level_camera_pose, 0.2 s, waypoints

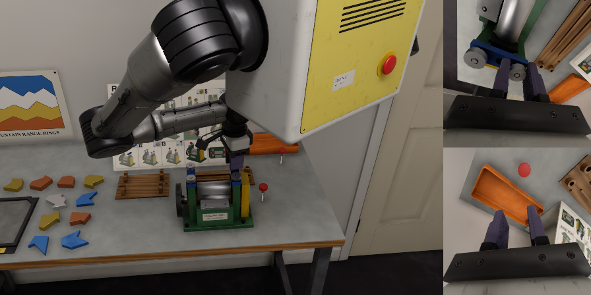R 199 642 1122, 0 100 0, -61 0 -80, 31. L 32 651 860, 1 100 0, -32 1 95, 23. Base. Camera 830, 0 57 82, 100 1 0
R550660531500600500439500420031 L508663465501600500468501595023 B500500500

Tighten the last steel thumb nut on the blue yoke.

L508663465500600500515500599000
